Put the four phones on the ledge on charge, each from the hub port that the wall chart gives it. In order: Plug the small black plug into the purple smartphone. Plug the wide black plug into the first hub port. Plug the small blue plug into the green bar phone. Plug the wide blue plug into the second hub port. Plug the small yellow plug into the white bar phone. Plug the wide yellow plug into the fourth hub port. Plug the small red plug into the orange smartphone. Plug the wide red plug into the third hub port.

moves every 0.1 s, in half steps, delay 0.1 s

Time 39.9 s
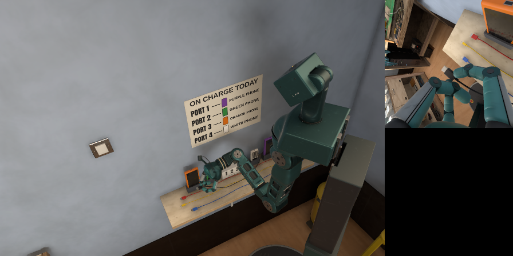C541 R475779456438574473567568531026t500530606i517510637m487508637e559775428

R520404523496496512500
R522404524496498512500
R527406523496500512500
R531408523493500512500
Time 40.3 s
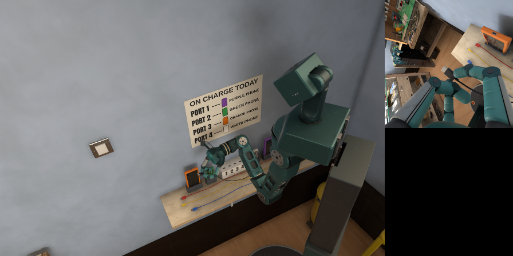C541 R479758461432567470560574531026t500530606i517510637m487508637e554773438

R535410525493500512500
R538412525494500513500
R542414528494502513500
R546416530494500513500
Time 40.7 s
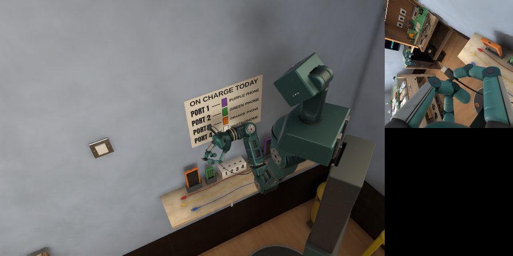C541 R487739466426560468553580528026t500530606i517510637m487508637e553770450

R548418531493500514500
R551420534493500514500
R553422534494500513500
R555424536497498514500
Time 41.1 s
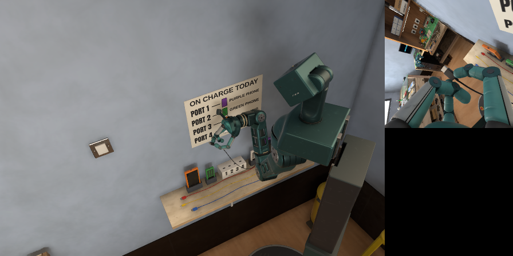C541 R495723472421552466546586524026t500530606i517510637m487508637e557764463

R557426537497498514500
R560428537496500512500
R563430538496500512500
R563432535496500512500
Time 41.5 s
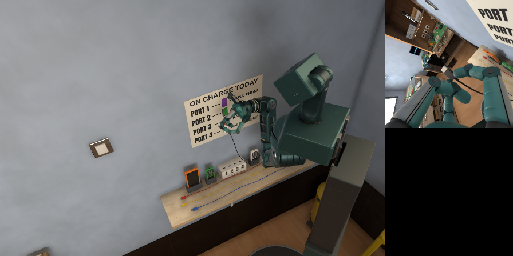C541 R509705481417542464536591521026t500530606i517510637m487508637e564756475

R563432535498500511500
R564432537499500510500
R566434538498500508500
R568438542497500507500
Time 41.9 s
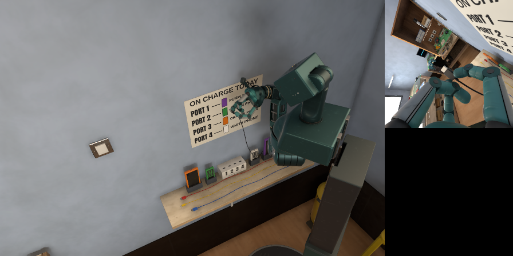C541 R521692487414535464530593520026t500530606i517510637m487508637e574746484

R571440542496500505500
R571444542
R570448545497502502500
R566456543494502502500
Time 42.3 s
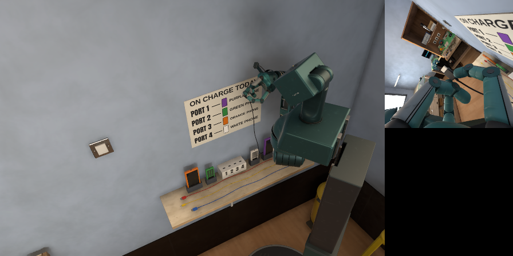C541 R538677497412530463526595518026t500530606i517510637m487508637e584734491

R560462537494502502500
R550470529496502501500
R541476523497500499500
R531482518497500499500
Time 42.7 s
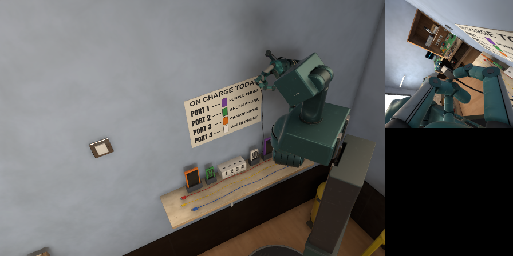C541 R551669506411528463525596514026t500530606i517510637m487508637e593724494

R522486512
R513492506
hold
hold
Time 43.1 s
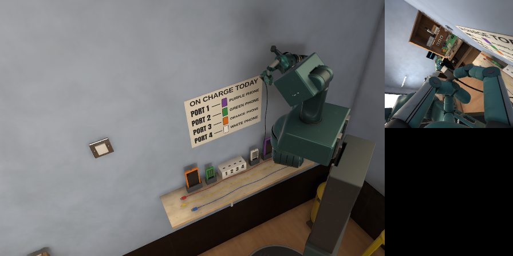C541 R556666508411528463525596512026t500530606i517510637m487508637e596719495

hold
hold
R500492500
R500482500
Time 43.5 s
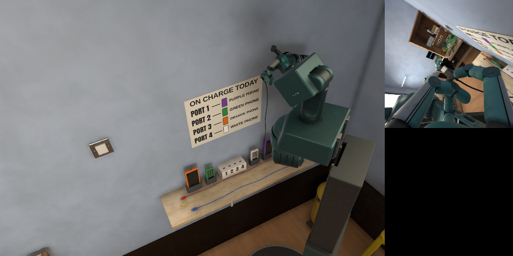C541 R556666508411528463525596513026t500530606i517510637m487508637e596719495

R503472501
R503466501502498499500
R503460501
R502454499502498499500
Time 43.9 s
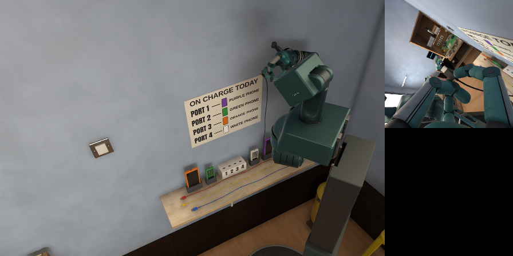C541 R557660509412528462525596513026t500530606i517510637m487508637e597714496

R502450499
R503446501501498502500
R502444503
R501444504499500503500
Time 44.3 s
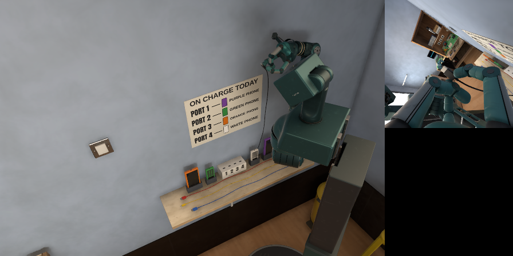C541 R557650509412529461525596514026t500530606i517510637m487508637e597704498

R498446504498502504500
R499446503496502505500
R503444501497500507500
R508446497
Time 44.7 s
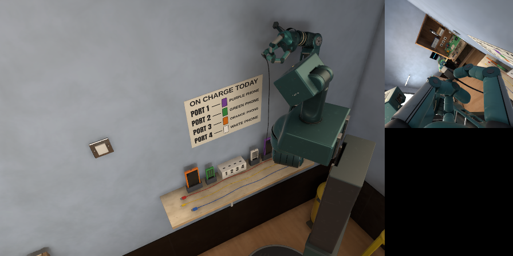C541 R557638510412526461523597513026t500530606i517510637m487508637e598695499

R511450488502500503500
R514454481505500504500
R519462474507498503500
R520470468507498503500
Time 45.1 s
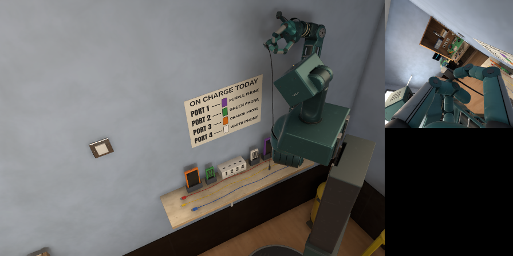C541 R559628508411524461520597514026t500530606i517510637m487508637e599686499

R520482468507498503500
R518492469507498503500
R518500472506498501500
R517506475506498501500
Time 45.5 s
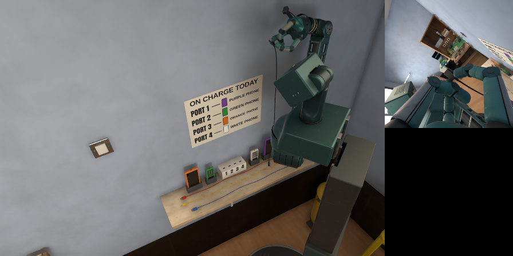C541 R564623501411524461518596519026t500530606i517510637m487508637e603683497

R515508479
R510508482504500502500
R507508486
R505506490503498501500
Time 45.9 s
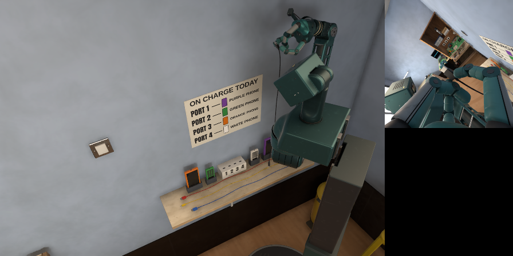C541 R567625497411524462517596522026t500530606i517510637m487508637e606686495

R504504495
hold
hold
hold
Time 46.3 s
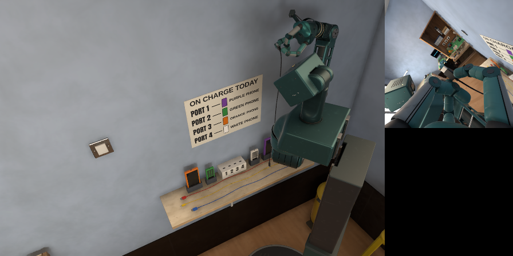C541 R568626495411525461516596524026t500530606i517510637m487508637e607687495

hold
hold
hold
hold
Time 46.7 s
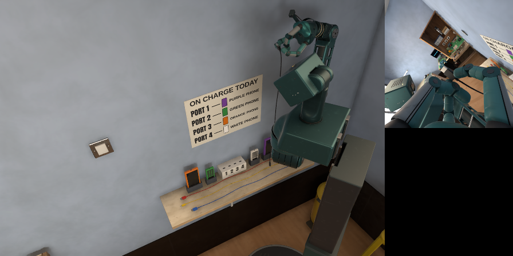C541 R568626495411525461516596524026t500530606i517510637m487508637e607687495

hold
hold
hold
hold
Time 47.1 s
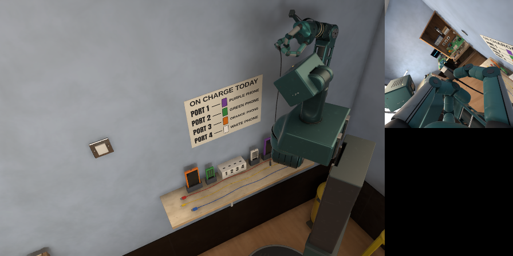C541 R568626495411525461516596524026t500530606i517510637m487508637e607687495

hold
hold
hold
hold
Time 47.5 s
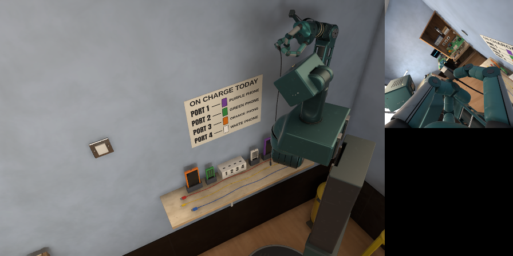C541 R568626495411525461516596524026t500530606i517510637m487508637e607687495

hold
hold
hold
R504502502500502500500
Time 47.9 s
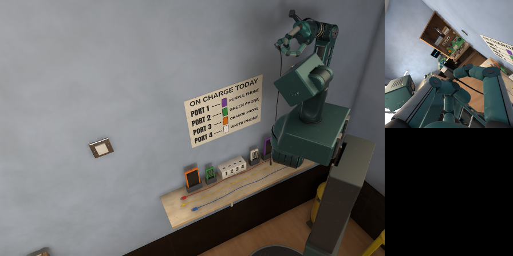C541 R568626495411525461516596524026t500530606i517510637m487508637e607687495

R509502503498502501500
R514504507497502499500
R520506509497504499500
R524508511494504499500
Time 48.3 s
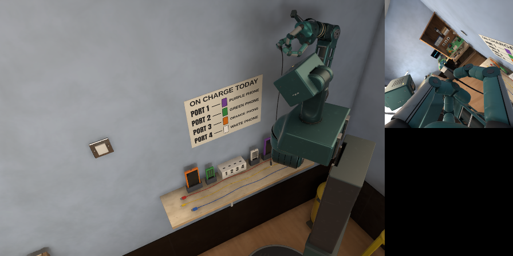C541 R570626496411524462517596522026t500530606i517510637m487508637e608687494

R528510513494504499500
R534512516494504499500
R538514518493506500500
R543516518493506500500
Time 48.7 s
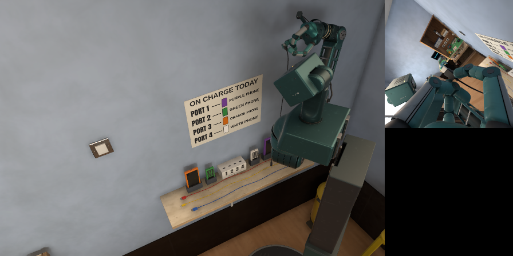C541 R576629500410523464518597518026t500530606i517510637m487508637e611687492

R546518520492504498500
R549518523492504498500
R547520524490504499500
R549522523491502501500
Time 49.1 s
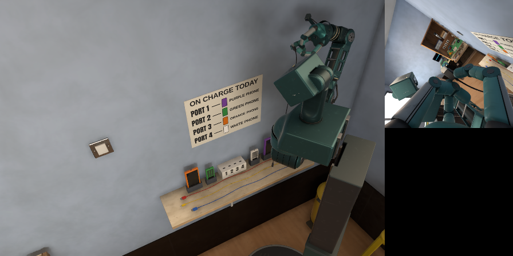C541 R586632504408521466518598511026t500530606i517510637m487508637e615686490

R549524523492502503500
R545526521492504505500
R544528519490504507500
R543528518489506509500
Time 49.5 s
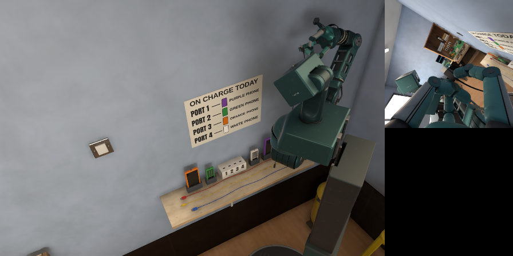C541 R596638509407516467515599504026t500530606i517510637m487508637e618683487

R540526517490508511500
R535524518492510513500
R531522515492508513500
R530520514492508513500
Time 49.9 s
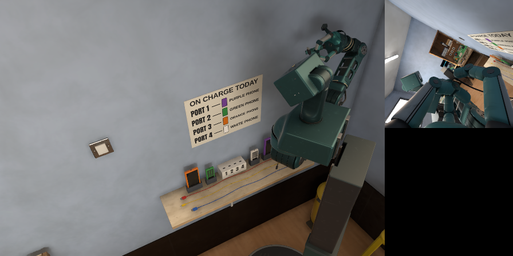C541 R604643513404505471507600496026t500530606i517510637m487508637e621685485

R528518513492510513500
R526516511492510510500
R523516509494508509500
R520514509495506508500
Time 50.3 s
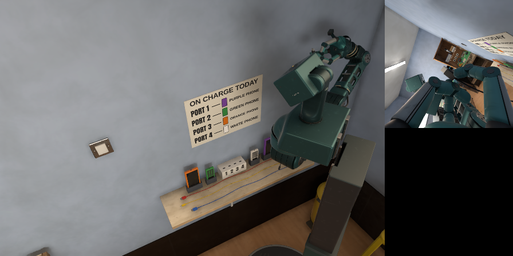C541 R609646516403496477499600490026t500530606i517510637m487508637e623690483

R517514508495506508500
R513510506495506508500
R512508504497504507500
R509506503498504504500
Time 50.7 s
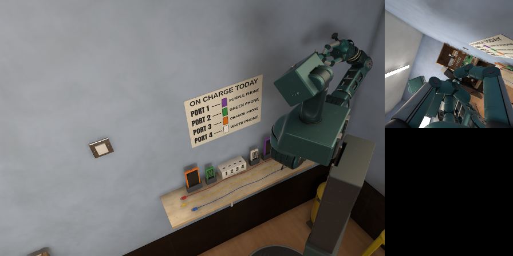C541 R614649518402489482491599487026t500530606i517510637m487508637e624693481

R507504503
R504504502498502501500
hold
R499500498
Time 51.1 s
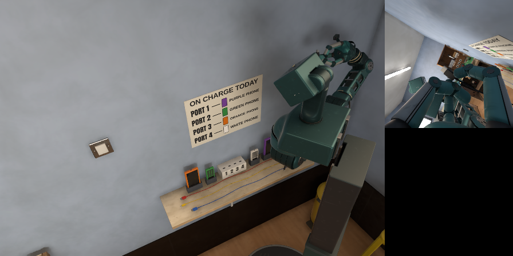C541 R615650519402487484490598486026t500530606i517510637m487508637e625693481

hold
hold
hold
R500500500
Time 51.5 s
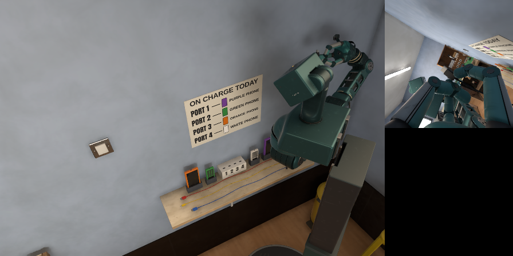C541 R615650518402487484490598486026t500530606i517510637m487508637e625694481

hold
hold
hold
hold
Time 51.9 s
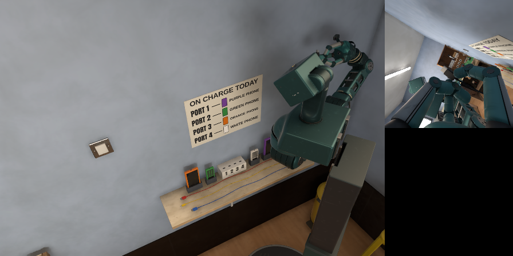C541 R615650519402487484490598486026t500530606i517510637m487508637e625694481

hold
hold
hold
hold
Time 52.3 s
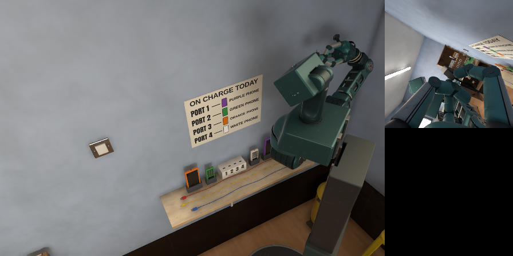C541 R615650518402487484490598486026t500530606i517510637m487508637e625694481

hold
hold
hold
hold
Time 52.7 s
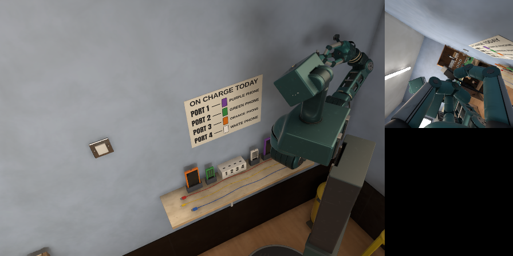C541 R615650518402487484490598486026t500530606i517510637m487508637e625694481

hold
hold
hold
hold
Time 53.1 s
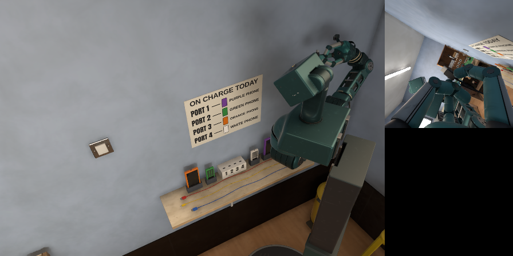C541 R615650518402487484490598486026t500530606i517510637m487508637e625694481

hold
hold
hold
hold
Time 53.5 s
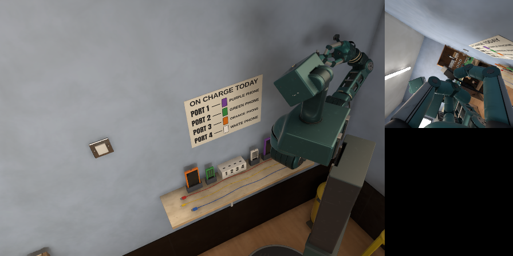C541 R615650518402487484490598486026t500530606i517510637m487508637e625694481

hold
hold
hold
hold
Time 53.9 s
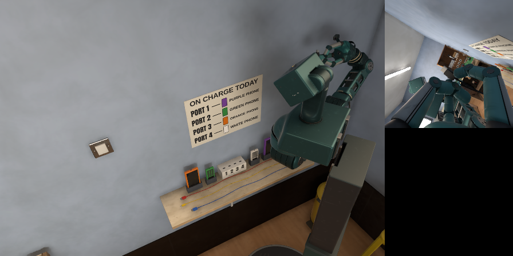C541 R615650518402487484490598486026t500530606i517510637m487508637e625694481

hold
hold
hold
hold
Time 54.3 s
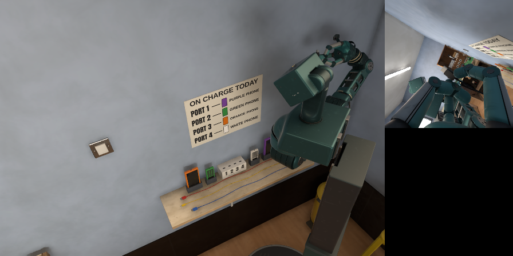C541 R615650518402487484490598486026t500530606i517510637m487508637e625694481

hold
hold
hold
hold
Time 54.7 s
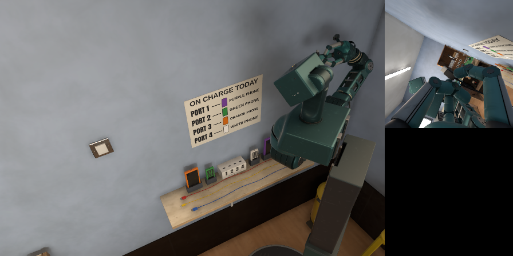C541 R615650518402487484490598486026t500530606i517510637m487508637e625694481

hold
hold
hold
hold
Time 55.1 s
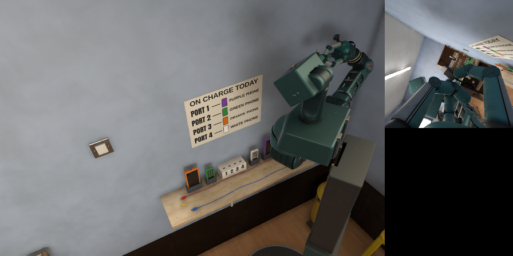C541 R615650518402487484490598486026t500530606i517510637m487508637e625694481

hold
hold
hold
hold
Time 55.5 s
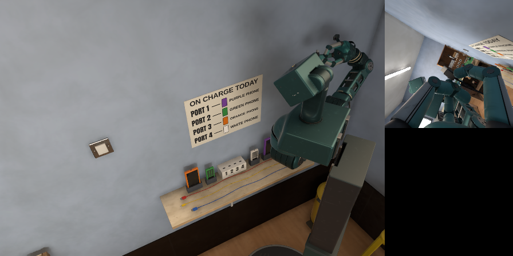C541 R615650518402487484490598486026t500530606i517510637m487508637e625694481

hold
hold
hold
hold
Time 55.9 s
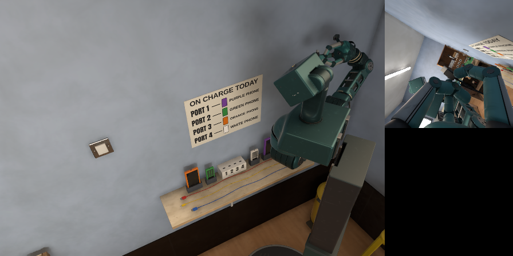C541 R615650518402487484490598486026t500530606i517510637m487508637e625694481

hold
hold
hold
hold
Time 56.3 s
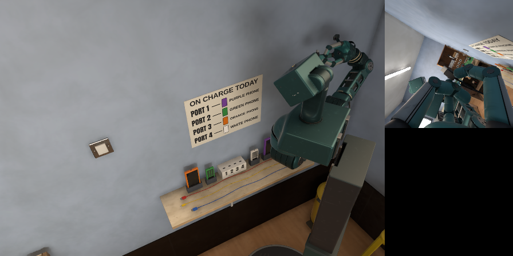C541 R615650518402487484490598486026t500530606i517510637m487508637e625694481

hold
hold
hold
hold
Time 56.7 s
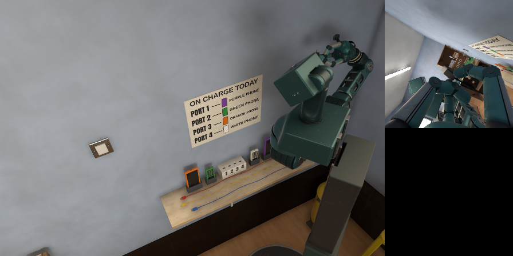C541 R615650518402487484490598486026t500530606i517510637m487508637e625694481

hold
hold
hold
R493502497502498499500
R487506494502494496500
